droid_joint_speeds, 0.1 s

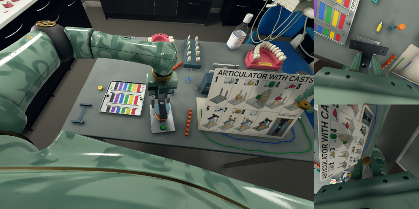R joints 106 71 -91 123 -121 120 -118, 364 -316 310, 0 0 -100, -77 -64 0, 23. L joints 81 26 -96 104 107 -99 131, 406 81 132, 0 1 -100, 36 -93 -1, 29. Torso joints 432. Base. Head 15 60. Camera 102 17 592, 48 13 -87, 26 -97 0

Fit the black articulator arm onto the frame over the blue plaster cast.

[0.00, 0.00, 0.00, 0.00, 0.00, 0.00, 0.00, 0.86, 0.00, -0.02, -0.03, 0.07, -0.02, 0.01, 0.09, 0.81, 0.000, 0.000, 0.000, 0.00, 0.00, 0.00]
